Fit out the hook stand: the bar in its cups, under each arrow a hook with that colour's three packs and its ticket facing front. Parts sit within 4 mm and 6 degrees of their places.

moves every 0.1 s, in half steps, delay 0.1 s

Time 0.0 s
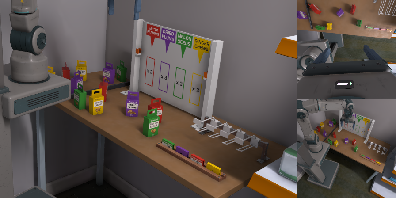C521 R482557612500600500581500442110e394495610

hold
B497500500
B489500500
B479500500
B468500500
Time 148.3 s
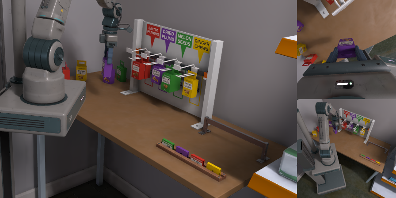C521 R466621681496600497534499406053e433507624

R572502459500462502500
R578504459500464502500
R584506461498466502500
R590510471498474502500e546520505
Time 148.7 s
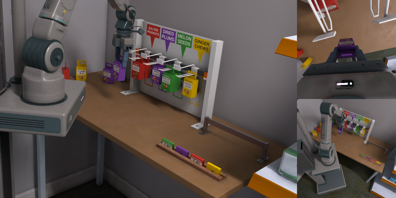C521 R481622672496600496559499419053e441508621

R590512481500484502500e546526513
R570512491500492500500
R544508495
R520504498
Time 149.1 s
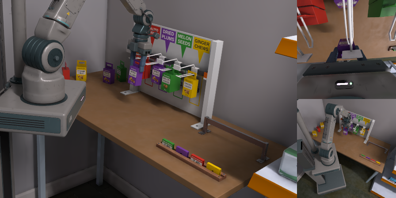C521 R500624667495600495570500428053e452513623

hold
hold
hold
hold
R506498506498500502500
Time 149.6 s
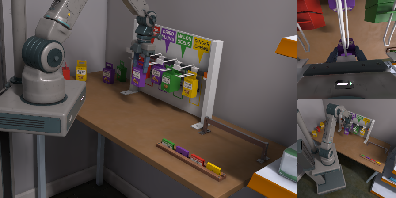C521 R502625667495600495569499428053e452514623

R512498512496500506500
R518502516494500508500
R518504516494500506500
R518504518
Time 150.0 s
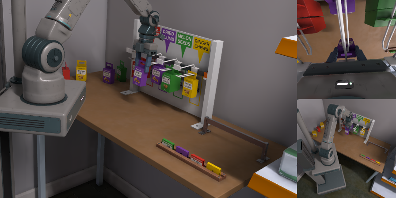C521 R504624669492599492569500428053e455516625

R518506518
R520506520
R522504522
R526502526506500494500
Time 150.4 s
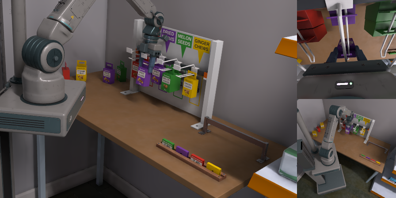C521 R508626673491599491569500428053e458521629

R530500528512500490500
R530500528514500488500
R528502526512500488500
R522504520508500492500
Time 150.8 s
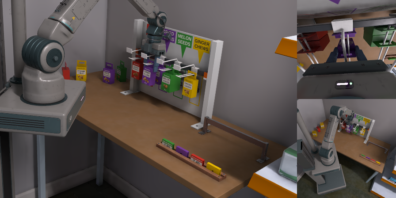C521 R514626679496600497570500428053e460523630

R514506514
hold
R502500502
R500498500
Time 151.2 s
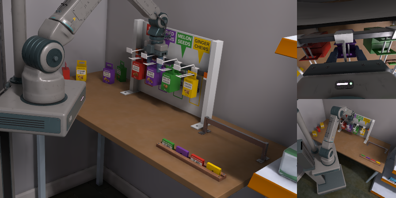C521 R518627682500600500570500428053e461524631

hold
R500500500500500500519
hold
hold
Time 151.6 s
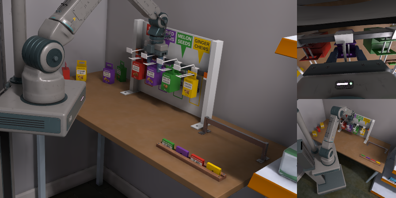C521 R518627682500600500570500428055e461524631

hold
hold
hold
R496486496
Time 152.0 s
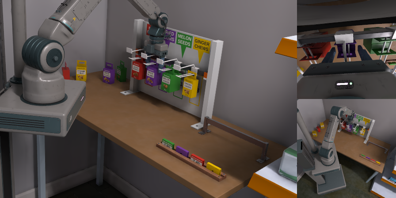C521 R518627682500600500570500428072e461524631

R490474490
R472474470
R451482451
R433488437
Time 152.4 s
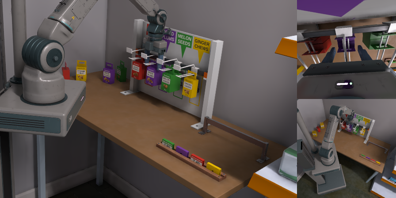C521 R515623679500600500570500428072e459520628

R421492431
R415496449498498500500
R412502477498494500500
R406508513500492500500
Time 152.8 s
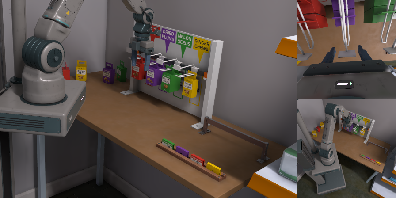C521 R497621666501600500570500429072e446508617

R402510539500488500500
R401512549500486500500
R401514551500488500500
R401514549500488502500e460504526
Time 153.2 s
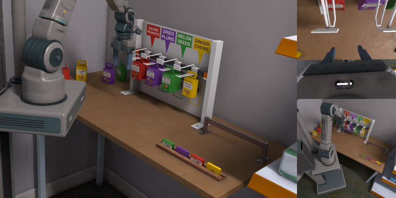C521 R476624674501600501576500435072e438507620

R401512551500486502500
R401512551500486500500
R401512551500488500500
R399514549500488500500
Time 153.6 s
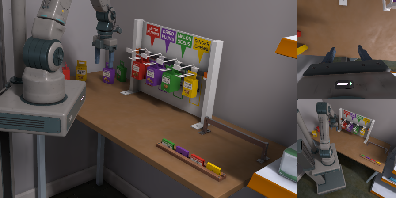C521 R457626684501600500581500442072e432508625

R401514549500486500500
R401512551500486500500
R401512551500486502500
R401512551500488502500
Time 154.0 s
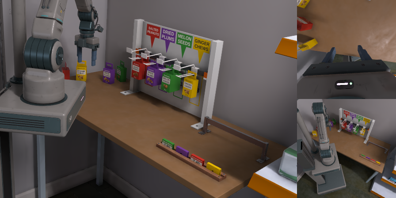C521 R433629696501600500587499451072e422512633

R401514549502488500500
R401514549502486500500
R401514549500486500500
R401512551500486500500
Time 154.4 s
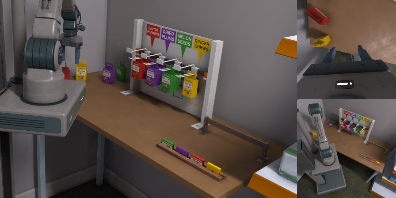C521 R414632706501600500591500459072e415517639

R403514549500488500500
R413516543502488500500
R426522537502490500500
R454526523
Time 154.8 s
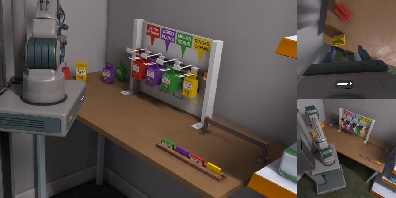C521 R394635716501600500595499468072e406525647

R480530510500498502500
R496518502e492510508
R502506500
hold
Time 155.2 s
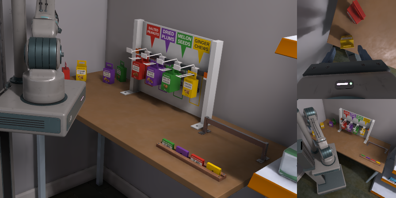C521 R387641720500600500595500470072e402530650

hold
hold
hold
R500512498
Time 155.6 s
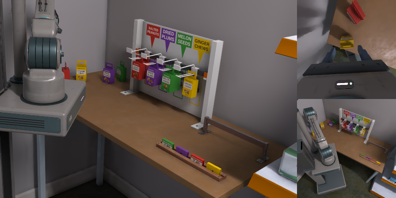C521 R387641720500600500595500470072e402530650

R502530496500498498500
R502550496
R502560496
R502552498
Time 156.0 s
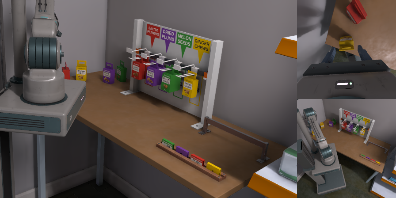C521 R388648719501600500596499471072e401534654

R500534500
R500516500
hold
hold
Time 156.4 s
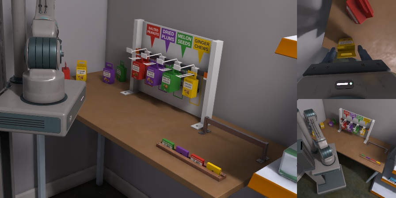C521 R388655719501600500596499471072e401537655

R500500500500500500480
hold
hold
hold
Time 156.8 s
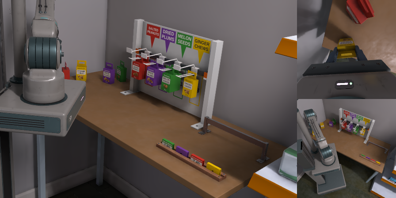C521 R388655719501600500596499471053e401537655

hold
hold
R500484498
R500466498
R500436500
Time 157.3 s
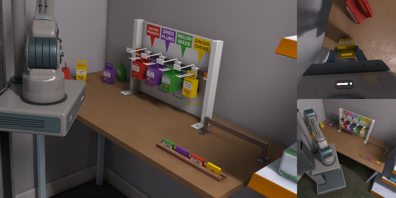C521 R388652719501600500596499471053e401535654

R500410500
R500394500
R502392498
R512404492
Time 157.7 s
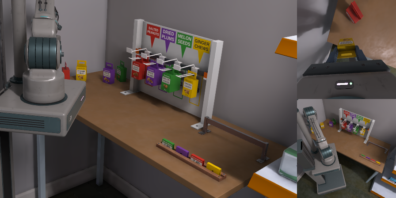C521 R388631719501600501596499471053e403525646

R526424482500502500500
R554456463498506502500
R577482449498510502500
R591496441498510500500
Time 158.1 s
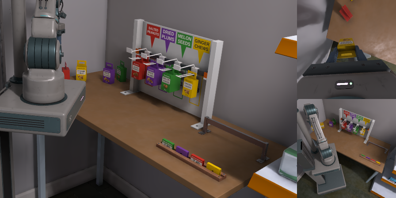C521 R396620713500600500595500468053e407518640

R591500439498510500500
R593500439498510500500
R595500439498510500500
R595500439498510500500e530476462
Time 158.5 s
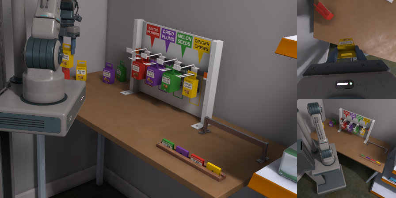C521 R419620698500600499592500460053e418509629

R593500439498510502500e528480464
R591500439498510502500
R593502439498512500500
R593502439498512500500
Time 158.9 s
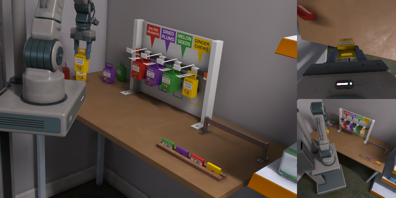C521 R439620685499600498588500453053e424505621

R593500439498510500500
R593500439498510500500
R593500439500510500500
R593500439500510500500
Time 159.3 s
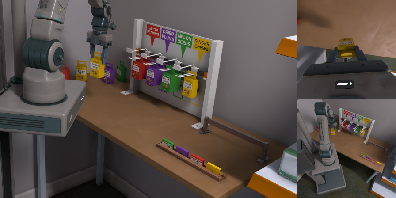C521 R456621674498600497585500447053e430503617

R593500439498510500500
R593500441498510500500
R593500441498510500500
R593500439498510500500
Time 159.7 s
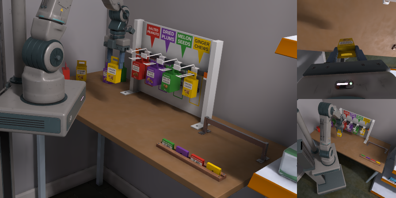C521 R479621659497600497580500440053e439503611

R595502439498510500500e534508496
R595502439498510500500e536510500
R593502441498510500500
R593500439498512500500
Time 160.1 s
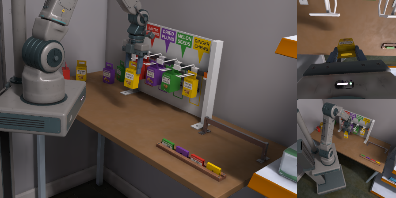C521 R499621646496600496576500435053e447505610

R593502439498510500500
R597502445500510500500
R597506451500508500500
R598510465498506500500
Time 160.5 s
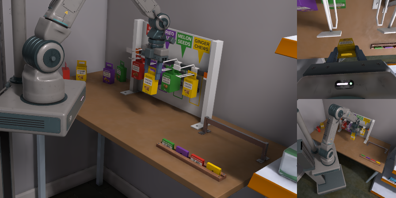C521 R517621635496600496571500430053e455508609

R594512477
R572512489
R544508495
R520504500
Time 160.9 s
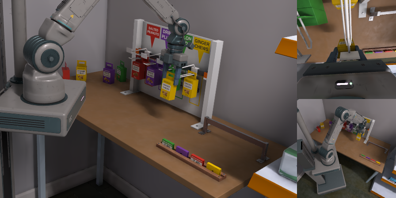C521 R535624630495600495570500428053e468515610

hold
hold
hold
hold
hold
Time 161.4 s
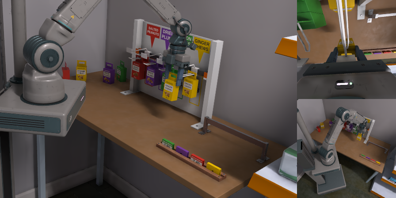C521 R536624630495600495570500428053e469517611

R506500506498502502500
R512500512496502506500
R516502516494500508500
R518504516494500506500
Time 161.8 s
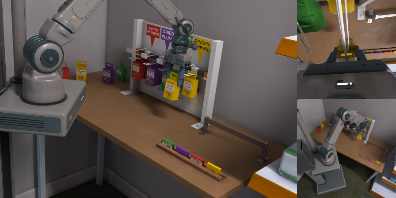C521 R538624632493599493569500428053e471519612

R518504518496500504500e514526522
R518506518
R520506520
R524504520502500498500
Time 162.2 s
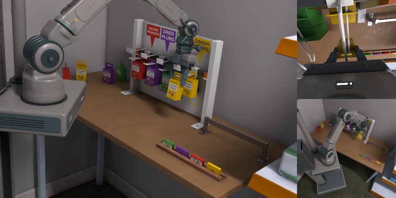C521 R542625636490599491569500428053e475524616

R528504524506500494500
R530502528510500488500
R530500528512500486500
R526500526512500488500
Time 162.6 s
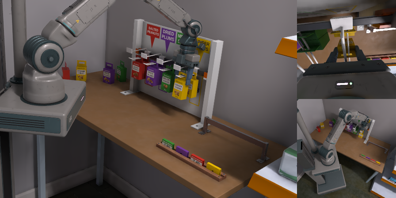C521 R548626641496600495569500428053e477527617

R522504520508500492500
R514506514
R508504508
hold
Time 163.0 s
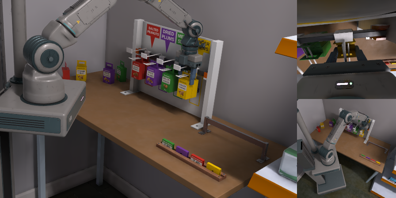C521 R552627645500600500569500428053e478529618

hold
hold
R500500500500500500519
hold
hold
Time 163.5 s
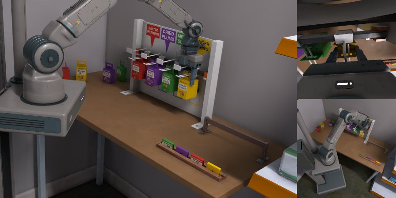C521 R552627645500600500569500428068e478529618

hold
hold
hold
R496486496
R488474490
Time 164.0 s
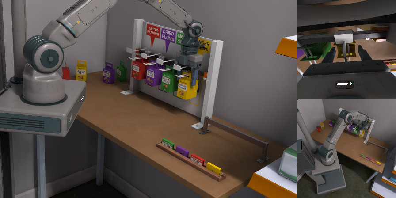C521 R552627645500600500569500428072e478528617

R470472472
R451482453
R435488437
R423492431
